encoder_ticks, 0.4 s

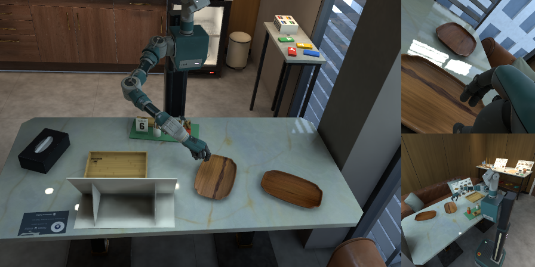R joints 73 38 -79 65 113 -43 -47, 699 -109 877, 15 21 -97, 54 80 26, 31, tips 15 23 125, 24 69 126, 6 70 125, -10 40 67, -21 39 60. Torso joints 646. Base. Camera 1847 -625 2065, -71 31 -64, 33 94 9
2884,2486,1153,2789,3332,1559,1517,31,15,23,125,24,69,126,6,70,125,-10,40,67,-21,39,60,646,0,0,2048

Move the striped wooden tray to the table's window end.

2812,2457,1182,2739,3336,1585,1445,27,15,26,124,24,68,125,6,68,125,-10,40,66,-21,39,59,646,0,0,2048
